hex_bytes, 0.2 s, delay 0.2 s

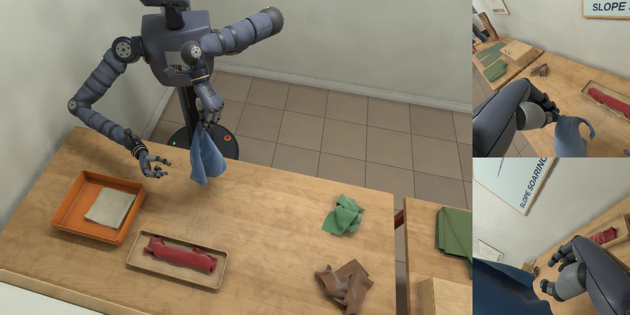R -288 1011 588, 98 -3 -21, -21 0 -98, 14, tips 15 27 124, 15 67 126, 6 43 74, -10 40 66, -21 39 60. L -116 769 613, -23 94 -26, -74 0 68, 0, tips 15 -43 125, 21 -53 126, 4 -49 126, -13 -47 121, -28 -48 110. Base. Camera 1219, -1 85 53, 100 1 0

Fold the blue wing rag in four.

7A680285E7788017FBD938008008008008008008008008008008008008008008007FD7DB7FF87D8046A4FFF800800800800800800800800800800800800800800800800800800
